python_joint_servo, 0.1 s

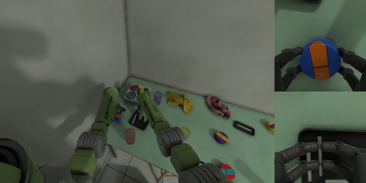R joints -25 32 22 28 25 -93 -109, 599 23 3, 8 -3 -100, -95 30 -9, 1, tips 18 -9 130, 18 8 130, -18 8 130, -18 -9 130. L joints 5 4 53 33 35 -110 15, 560 239 29, 0 0 -100, -96 27 0, 63, tips 19 39 146, 18 -40 146, -18 -38 146, -18 38 146. Torso joints 739. Base. Camera 114 13 805, 68 10 -73, 14 -99 0
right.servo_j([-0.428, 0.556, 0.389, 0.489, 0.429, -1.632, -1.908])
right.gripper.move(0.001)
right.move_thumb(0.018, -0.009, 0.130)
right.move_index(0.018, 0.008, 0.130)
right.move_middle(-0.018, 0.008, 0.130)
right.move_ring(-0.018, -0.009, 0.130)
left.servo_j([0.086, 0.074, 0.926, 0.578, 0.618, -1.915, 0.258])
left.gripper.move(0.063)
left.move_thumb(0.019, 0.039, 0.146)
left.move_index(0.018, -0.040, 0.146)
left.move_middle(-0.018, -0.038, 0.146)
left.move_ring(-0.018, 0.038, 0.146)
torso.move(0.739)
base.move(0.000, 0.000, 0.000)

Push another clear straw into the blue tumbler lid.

right.servo_j([-0.429, 0.554, 0.398, 0.490, 0.433, -1.642, -1.904])
right.gripper.move(0.000)
right.move_thumb(0.018, -0.006, 0.128)
right.move_index(0.018, 0.002, 0.127)
right.move_middle(-0.018, 0.001, 0.126)
right.move_ring(-0.018, -0.002, 0.126)
left.servo_j([0.080, 0.047, 1.034, 0.568, 0.682, -2.019, 0.354])
left.gripper.move(0.049)
left.move_thumb(0.018, 0.026, 0.144)
left.move_index(0.018, -0.020, 0.143)
left.move_middle(-0.018, -0.020, 0.143)
left.move_ring(-0.018, 0.021, 0.143)
